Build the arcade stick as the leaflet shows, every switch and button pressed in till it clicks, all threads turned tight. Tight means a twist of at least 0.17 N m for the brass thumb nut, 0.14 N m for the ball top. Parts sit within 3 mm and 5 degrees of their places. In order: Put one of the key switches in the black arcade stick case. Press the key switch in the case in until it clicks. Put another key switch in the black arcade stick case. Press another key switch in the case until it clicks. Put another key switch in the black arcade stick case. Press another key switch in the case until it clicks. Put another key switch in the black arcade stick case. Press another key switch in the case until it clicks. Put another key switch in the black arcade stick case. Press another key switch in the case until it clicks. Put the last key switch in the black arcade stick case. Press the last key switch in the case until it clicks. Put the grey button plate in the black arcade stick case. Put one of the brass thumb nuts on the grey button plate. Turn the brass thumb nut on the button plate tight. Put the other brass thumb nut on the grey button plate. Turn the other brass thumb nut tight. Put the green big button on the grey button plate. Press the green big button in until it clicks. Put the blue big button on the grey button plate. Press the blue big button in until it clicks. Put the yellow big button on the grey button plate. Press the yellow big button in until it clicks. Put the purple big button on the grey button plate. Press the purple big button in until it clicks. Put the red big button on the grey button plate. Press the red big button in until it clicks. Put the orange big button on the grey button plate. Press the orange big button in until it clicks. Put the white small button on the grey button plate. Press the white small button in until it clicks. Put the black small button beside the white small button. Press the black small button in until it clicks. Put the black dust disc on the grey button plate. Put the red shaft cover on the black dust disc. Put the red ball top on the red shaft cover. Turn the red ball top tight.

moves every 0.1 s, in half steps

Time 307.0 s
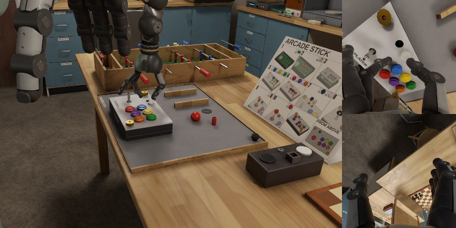C526 R478525327501600499524500597126t500425645i523574647m500574647r477574647e411438297 L484607503493600503597507477028t500524644i523408637m500478646r477408637e451493548

L494508502t500500501i500491493r500491492
L498510500i500494495
L498512500r500497498
L498514500i500497497r500496496
L498518500t500503501r500496496
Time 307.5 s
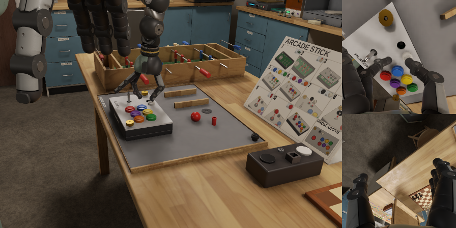C526 R478525326501600499524500597126t500425645i523574647m500574647r477574647e411438297 L484609503492600503597508477025t500521644i523400632m500478646r477400631e452494547

Lt500505501r500498498
Lt500507502i500496497
Lt500508503
Lt500509504i500498498
L492512501t500512504m500498500
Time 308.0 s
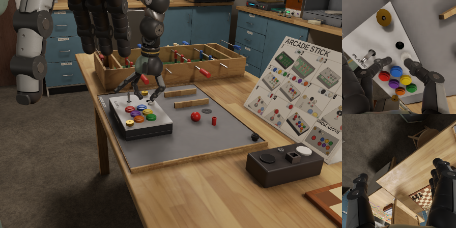C526 R478526326501600500524500597126t500425645i523574647m500574647r477574647e411438297 L485609503493600503597507477023t500519642i523397629m500478646r477397629e452494547

L492500501t500513504
L494488500t500514505
L506476496t500513504
L517470491500496502500t500503501
L533478480498484500500t500496499e527486484
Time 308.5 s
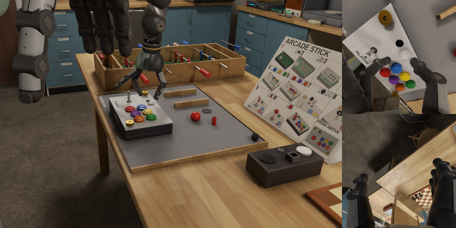C526 R479525327501600499524500597126t500425645i523574647m500574647r477574647e411438297 L486605502491600502597509479038t500532647i523398629m500476646r477397629e452493547

L550490473496472500500t500494498e540492472
L568496468494466498500t500495498
L574498463494466498500
L578498463494466498500
L578498463494464496500t500499500
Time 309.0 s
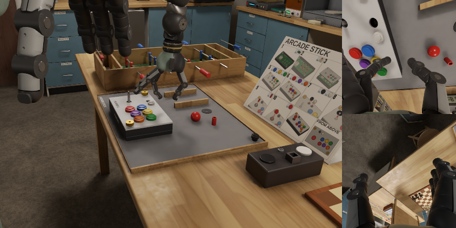C526 R479525327501600499524500597126t500425645i523574647m500574647r477574647e411438297 L504604493493600495599507508033t500526645i523398629m500476646r477397629e463493539

L576498463494464496500
L577498461494464496500
L577498461494464494500
L579498461494464494500e537506454
L576496463496466494500
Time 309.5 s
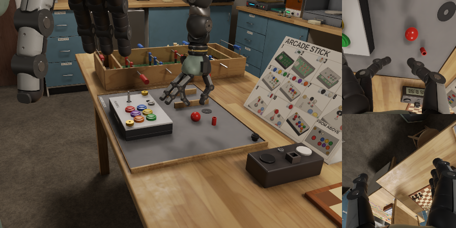C526 R479525327501600499524500597126t500425645i523574647m500574647r477574647e411438297 L526604483500599488591505541032t500526645i523398629m500476646r477397629e473495528

L578496463496466494500
L574498463496464494500
L575498461496464494500
L577498461497464492500
L577498461497464492500
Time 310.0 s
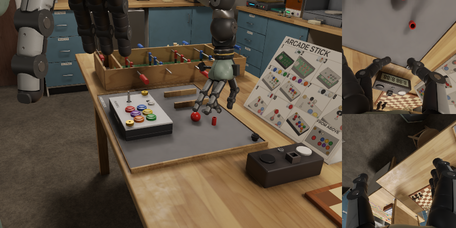C526 R479525327501600499524500597126t500425645i523574647m500574647r477574647e411438297 L548604473509599486573503568032t500526645i523398629m500476646r477397629e482499514

L577498461499464492500
L574496463499466492500
L560502470500468494500
L548506475500474494500
L531518484500484496500
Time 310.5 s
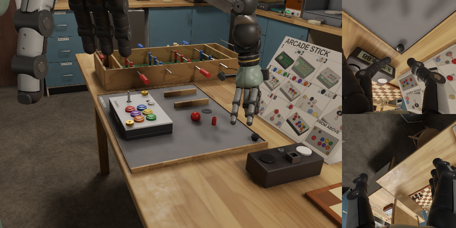C526 R479525326501600499524500597126t500425645i523574647m500574647r477574647e410438297 L566606463518598489549501587032t500526645i523398629m500476646r477397629e489504495

L512528495
L502520498500500498500
hold
hold
L496498500
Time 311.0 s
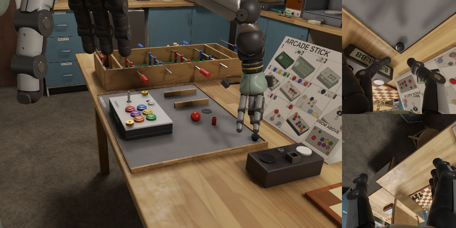C526 R478525326501600499524500597126t500425645i523574647m500574647r477574647e410438297 L568610463519598490547500588032t500526645i523398629m500476646r477397629e489507490

hold
hold
hold
hold
L494498504
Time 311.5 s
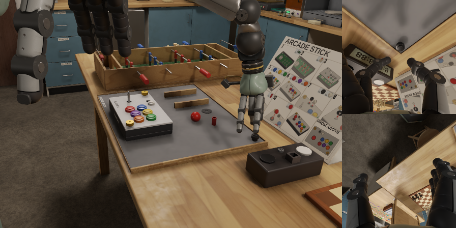C526 R479525326501600500524500597126t500425645i523574647m500574647r477574647e410438297 L568610463519598490547500588032t500526645i523398629m500476646r477397629e489507489

hold
hold
hold
L496516502
L496534502
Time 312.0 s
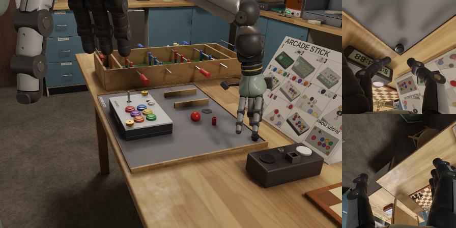C526 R478525326501600499524500597126t500425645i523574647m500574647r477574647e410438297 L568613463519598490547500588032t500526645i523398629m500476646r477397629e489508489

L496540500
L496538500
L496532500
L496526502
hold
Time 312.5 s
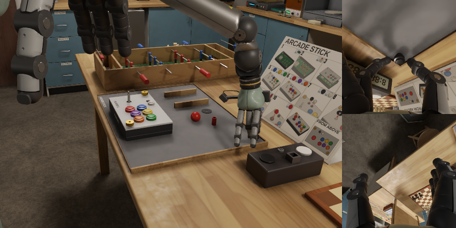C526 R479525326501600499524500597126t500425645i523574647m500574647r477574647e410438297 L568622463519598490547500588032t500526645i523398629m500476646r477397629e488515481

L494502500
hold
hold
L496498502t500498500m500501500
L496500502t500495500m500505500
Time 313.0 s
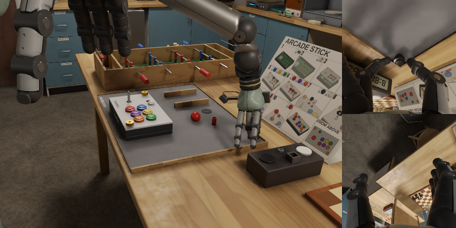C526 R478525326501600499524500597126t500425645i523574647m500574647r477574647e410438297 L568623463519598490547500588031t500525645i523398629m500476646r477397629e488516481

Lt500495500
Lt500495500m500505500
L494496502t500495500m500505500
L494494502t500495500m500505500
L494480502t500498499m500502499
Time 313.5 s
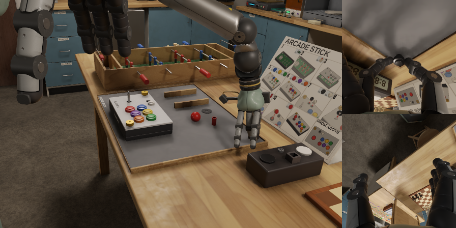C526 R479525326501600500524500597126t500425645i523574647m500574647r477574647e410438297 L568622463519598490547500588020t500520645i523398629m500481647r477397629e488516481

L492464501t500495498i500503502m500508497r500503502
L488444505t500491496i500506505m500515494r500506505
L479428511500498500500t500490496i500506505m500516493r500506505e504448564
L463430522500488502500t500490496i500506505m500516494r500506505
L444444529500474502500i500506505r500506505
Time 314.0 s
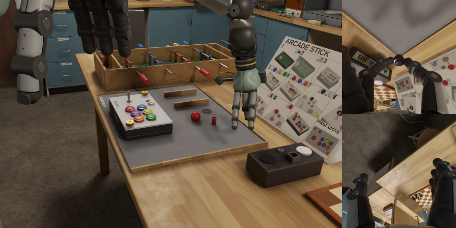C526 R478525326501600500524500597126t500425645i523574647m500574647r477574647e410438297 L563606466520598492541500591018t500519644i523405635m500483646r477404635e487505498

L432464534500454500500i500507505r500507505
L426482537500438500500i500507504r500507504
L417494543500432502500i500507504r500507504
L413496545498434500500i500507504r500507504e466498560
L409500546500438500500i500507504r500507504e467502552
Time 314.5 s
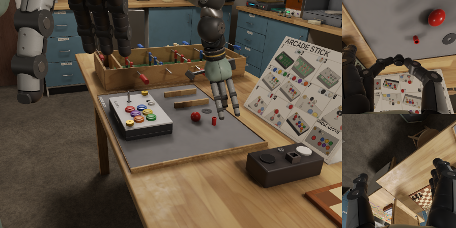C526 R479525326501600500524500597126t500425645i523574647m500574647r477574647e410438297 L542602478523597504485499599018t500519644i523415642m500483646r477415641e478503520

L409498546500438502500i500507504r500507504e467504546
L409500546500438502500r500507503e469502540
L411500545500440500500
L411498546500438500500
L411498546500438502500
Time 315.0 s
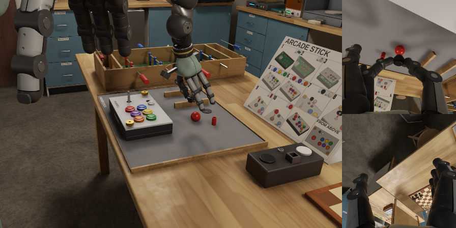C526 R479525327501600499524500597126t500425645i523574647m500574647r477574647e411438297 L518602490518597516434500575018t500519644i523421645m500483646r477423645e468503533

L411498546500438502500
L409500546500438500500
L411500546500438500500
L413500545500440502500
L419498543500442502500
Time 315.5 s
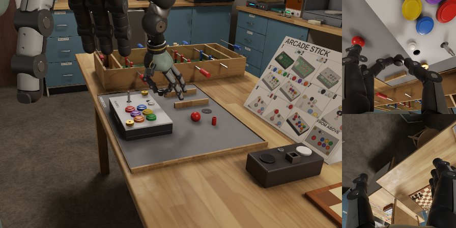C526 R478525327501600499524500597126t500425645i523574647m500574647r477574647e411438297 L494602503507597522404500527018t500519644i523421645m500483646r477423645e457502543

L432500536500448500500
L452510525500466500500
L473518512500484500500
L490514503
hold
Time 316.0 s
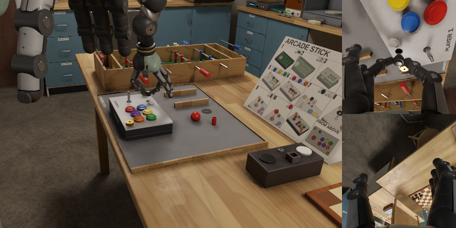C526 R479525327501600499524500597126t500425645i523574647m500574647r477574647e411438297 L485605508502597523400501506018t500519644i523421645m500483646r477423645e452502547

hold
hold
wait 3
L500498498
hold
hold
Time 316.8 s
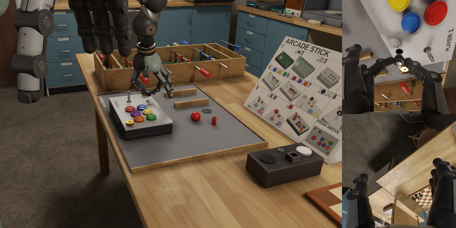C526 R479525327501600499524500597126t500425645i523574647m500574647r477574647e411438297 L485605508502597523400501506018t500519644i523421645m500483646r477423645e452502546

hold
L496510498e510498493
L494522496e513506489
L496520498
L496516502
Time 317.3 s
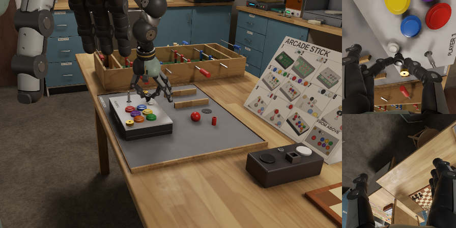C526 R479525327501600499524500597126t500425645i523574647m500574647r477574647e411438297 L485609507502597523400501506018t500519644i523421645m500483646r477423645e453503545

L498510506
L498508508500500500500
L498506506
L498506500
hold
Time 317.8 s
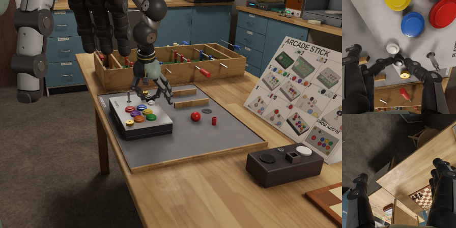C526 R479525327501600499524500597126t500425645i523574647m500574647r477574647e411438297 L485611509502597523400501506018t500518644i523421645m500482646r477423645e453503545

hold
hold
L496500498t500493498m500513496
Lt500498500m500504499
Lt500501500m500500499
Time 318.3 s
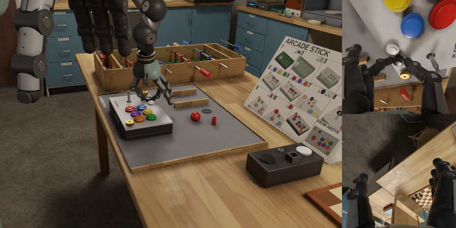C526 R478525327501600499524500597126t500425645i523574647m500574647r477574647e411438297 L485612508502597523400501506019t500519644i523421645m500481647r477423645e453504545

Lm500500499
Lt500502500m500500499
L498500500
L498496500t500504500i500498499m500498500r500498499
L498492500t500504500
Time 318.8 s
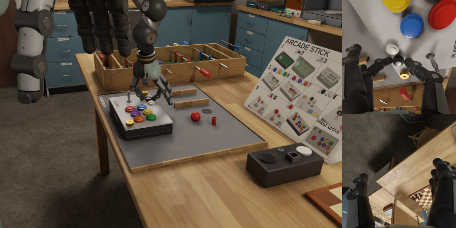C526 R479525327501600499524500597126t500425645i523574647m500574647r477574647e411438297 L485611508502597523400501506024t500521644i523420645m500479646r477422645e453504545

L502480500500500498500
L508470501500500494500i500491495r500490495
L520476499499500488500i500486492r500487493
L528490500499500484500t500501501i500484489r500483490
L518502501501500488500i500487490r500485490
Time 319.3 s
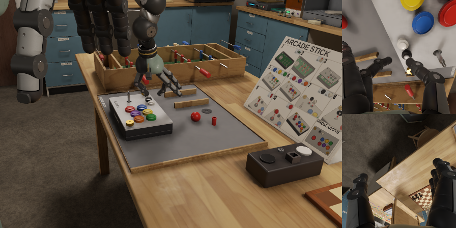C526 R478525327501600499524500597126t500425645i523574647m500574647r477574647e411438297 L490607509511597523401509506028t500523644i523405636m500478646r477407636e451502547

L506510500i500492493r500489492
L498512500r500494495
L498512500
L496516500
L496520500t500502501i500498498
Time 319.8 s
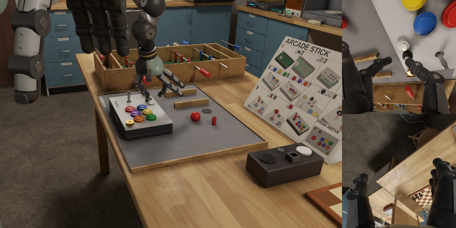C526 R478525326501600500524500597126t500425645i523574647m500574647r477574647e411438297 L489608509511597524401510506025t500521643i523402633m500478646r477398630e451502547

Li500498498
Lt500505502
Lt500506503i500498498
hold
Lt500510504m500497501
L500504500t500515504m500493501
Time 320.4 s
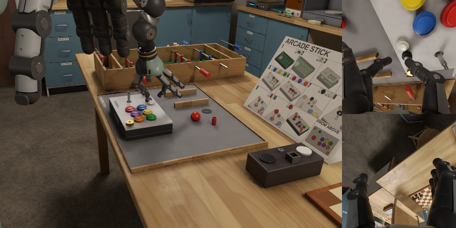C526 R478526326501600500524500597126t500425645i523574647m500574647r477574647e411438297 L489608509510597524401509506026t500521643i523405636m500478646r477398630e451502547

L500490500t500518503i500495496m500493500r500499499
L496474500t500518503
L496458500t500507501i500495496
L496444500t500498499i500496497
L496438500t500494498i500496496
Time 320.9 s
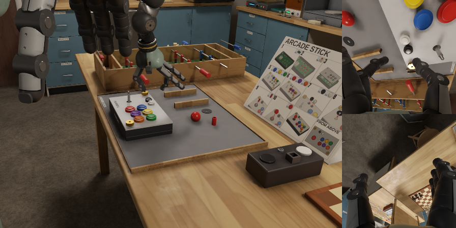C526 R479525327501600499524500597126t500425645i523574647m500574647r477574647e411438297 L490600509512597523401510506048t500537646i523401632m500471646r477397629e449499548

L498446498
L498462498i500496496
L500480500t500498500i500497498
hold
Li500497497
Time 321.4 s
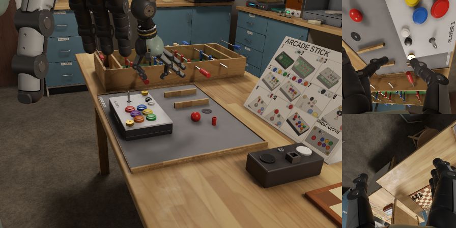C526 R479525327501600499524500597126t500425645i523574647m500574647r477574647e411438297 L490592509512597523401510506043t500531645i523399631m500471646r477397629e448497550

hold
hold
Lt500506502m500493502
Lt500521504m500479504
Lt500536502m500465502
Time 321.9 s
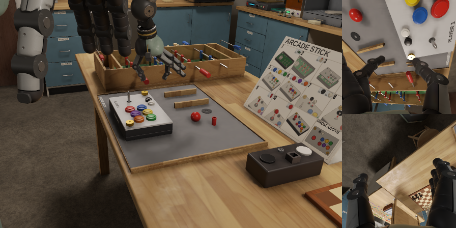C526 R479525327501600499524500597126t500425645i523574647m500574647r477574647e411438297 L490592509512597523401510506065t500541648i523397629m500458650r477397629e448497549

Lt500535499m500463498
Lt500528496
Lt500517496
hold
hold
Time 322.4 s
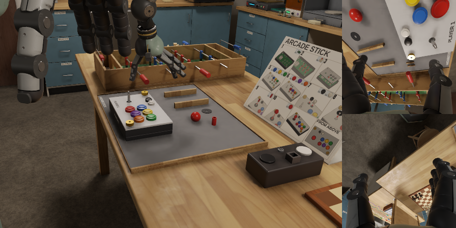C526 R479525327501600499524500597126t500425645i523574647m500574647r477574647e411438297 L490592509512597523401510506126t500575645i523397629m500427647r477397629e448497549

L518502501496504500500t500500499m500501500
L542504505494508502500t500495500m500505500
L566508508492514503500t500492500m500508500
L582510507490518505500t500490500m500510500
L592512510488520505500t500489499m500510499e531502480
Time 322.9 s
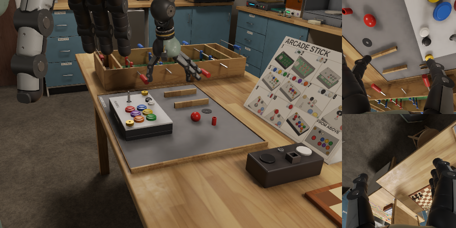C526 R479525327501600499524500597126t500425645i523574647m500574647r477574647e411438297 L505595510510598515402507517111t500566645i523397629m500437647r477397629e450498548

L596512510488522505500t500491499m500510499e540500474
L598512510488522505500t500493500m500510500e548508465
L596514510488522507500t500494500m500510500
L586522509488522507500t500494500m500511500
L580532509490520505500t500493500m500512496
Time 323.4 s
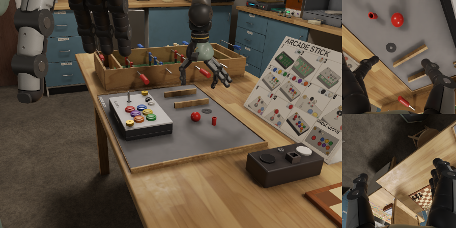C526 R479525327501600499524500597126t500425645i523574647m500574647r477574647e411438297 L529599513504600502406503534088t500557645i523397629m500451647r477397629e463500538

L556550508494512504500t500492499m500512491
L534564504t500491500m500511488
L514560503t500491498m500507490
L502544500502500498500t500491495m500504494
L496522500t500491491m500503495
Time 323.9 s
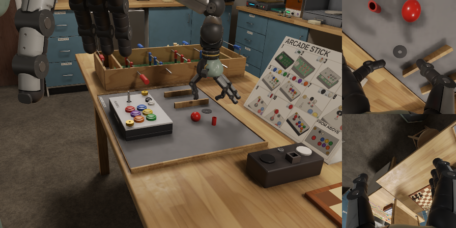C526 R479525327501600499524500597126t500425645i523574647m500574647r477574647e410438297 L537615514502600499408502539058t500543642i523397629m500467633r477397629e472508527

Lt500491488m500502497
L498498500t500495493
Lt500497495
Lt500498496
L496500498t500498496
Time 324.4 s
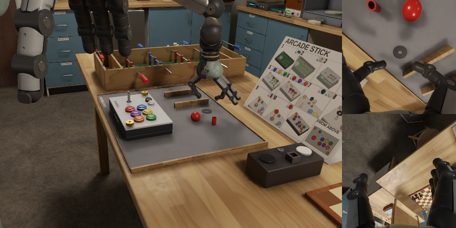C526 R479525327501600499524500597126t500425645i523574647m500574647r477574647e411438297 L538615514502600500408502539048t500535631i523397629m500469631r477397629e472509527

L496514498t500499501i500501501m500502499r500501501
L498530500t500498503i500504503m500506498r500504503
L498538500t500499499i500500501m500499500r500500501
L498538498i500499499r500499499
L498532498t500500498
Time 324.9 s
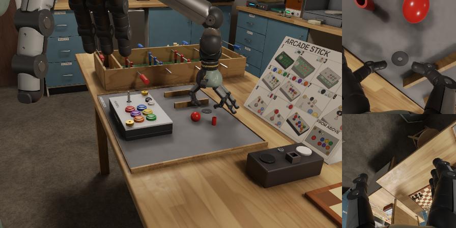C526 R479525327501600499524500597126t500425645i523574647m500574647r477574647e411438297 L537624514502600500408502539046t500533629i523398630m500469630r477398630e473513523

L498522500t500500499
L496510500
hold
hold
hold
L498502500
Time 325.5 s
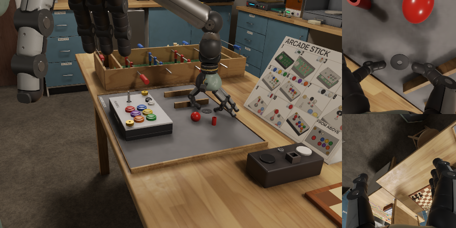C526 R478525327501600499524500597126t500425645i523574647m500574647r477574647e410438297 L537627514502600500408502539046t500533629i523398629m500468630r477397629e473515522

L498506500
hold
L498500498
hold
hold
Lt500494500m500503500
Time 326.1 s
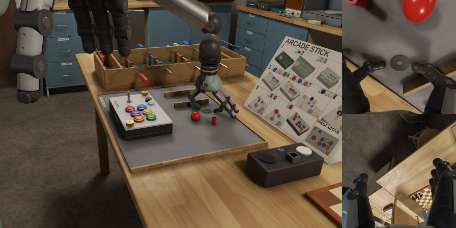C526 R478525327501600499524500597126t500425645i523574647m500574647r477574647e411438297 L537628514502600500408502539047t500533628i523398629m500468630r477397629e474516521

Lt500493500m500505500
hold
Lt500495500m500505500
Lm500505500
Lm500505500
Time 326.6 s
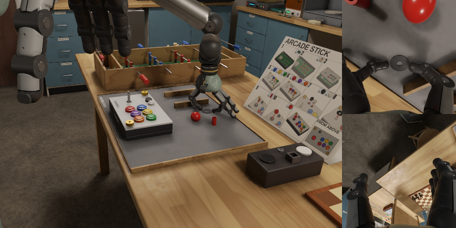C526 R479525327501600499524500597126t500425645i523574647m500574647r477574647e411438297 L537628514502600500408502539034t500527628i523398629m500475630r477397629e474516521

Lt500497500m500505500
Lm500505500
Lt500501500m500501500
Lt500499499i500503503m500504498r500503503
Lt500498499i500506505m500505497r500505505
Lt500496499m500506498r500506505
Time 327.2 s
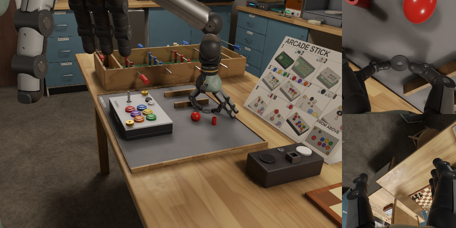C526 R479525327501600499524500597126t500425645i523574647m500574647r477574647e411438297 L537628514502600500408502539031t500527628i523401632m500478630r477400632e474516521

Li500506505r500506505
Li500506505r500506505
Li500507505r500507505
hold
Li500507505r500503502
Li500507504r500504503
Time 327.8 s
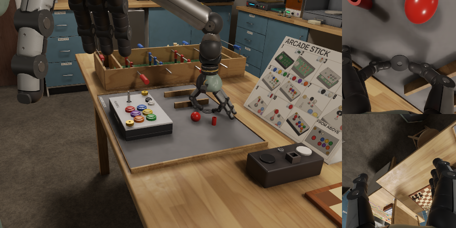C526 R479525326501600499524500597126t500425645i523574647m500574647r477574647e411438297 L538628514502600499408503539031t500527629i523406636m500478631r477408638e474515521

hold
hold
L494496502i500507504r500501500
L490492505
L490482505
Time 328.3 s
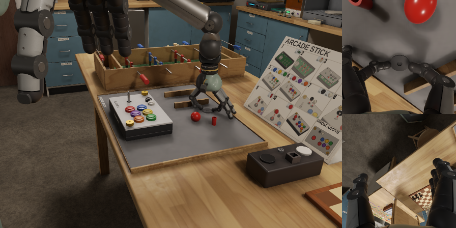C526 R479525326501600499524500597126t500425645i523574647m500574647r477574647e411438297 L537627514503600499408503539031t500527629i523410638m500478631r477408638e473515522

L494468502i500505503r500505503
L496444498i500504503m500506497r500507504
L494420498500502500500i500504503r500507504
L478408499
L460410497500506500500i500503501r500504502
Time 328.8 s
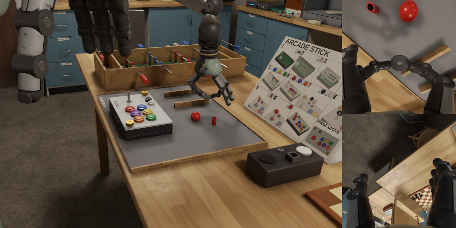C526 R479525327501600499524500597126t500425645i523574647m500574647r477574647e411438297 L535611514503600500408503540031t500527629i523416643m500478631r477416642e469507530

L448432497500530500500
L444458494500558502500
L434482494500574502500
L424490493500582500500
L412494492500584500500
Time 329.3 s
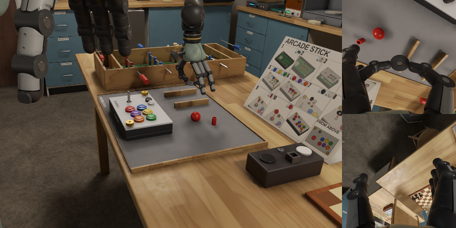C526 R479525327501600499524500597126t500425645i523574647m500574647r477574647e411438297 L520600513502600499441502581031t500527629i523418643m500478631r477418643e457500543

L404496492500586502500
L402498492500584502500
L402500492500584502500
L404498492500582500500
L404498492500584500500
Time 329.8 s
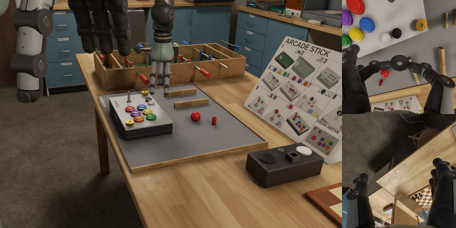C526 R478525327501600499524500597126t500425645i523574647m500574647r477574647e411438297 L494600511500600499517501599031t500527629i523418643m500478631r477418643e443496552

L402498492500584502500
L404500492500582502500
L410500492500578500500
L422500493498570500500
L446508495500546502500
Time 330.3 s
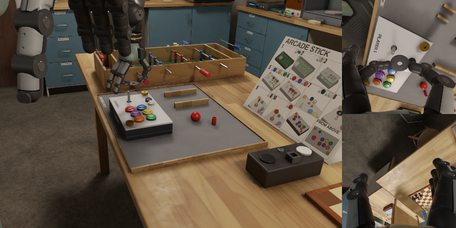C526 R478525327501600499524500597126t500425645i523574647m500574647r477574647e411438297 L470600509498600500579501561031t500527629i523418643m500478631r477418643e431491557

L470518496500522502500
L488516497
hold
hold
L498496500500500498500
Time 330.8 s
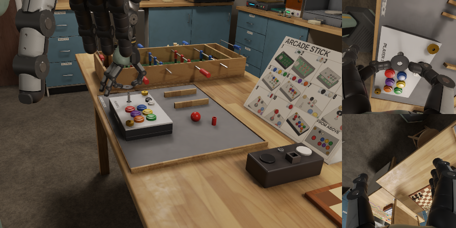C526 R479525327501600499524500597126t500425645i523574647m500574647r477574647e411438297 L467603509497600500585502553031t500527629i523418643m500478631r477418643e431492557

hold
hold
L500504498
L504510496
L504512494
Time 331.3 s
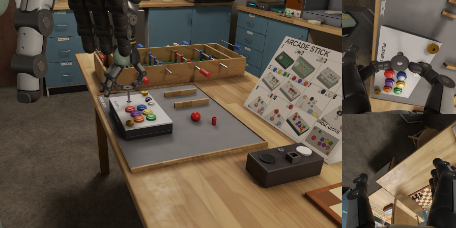C526 R479525327501600499524500597126t500425645i523574647m500574647r477574647e411438297 L467604508498600500585501552031t500527629i523418643m500478631r477418643e431492557

L500512494
L498512494
L500510494
L500508498
L498510500
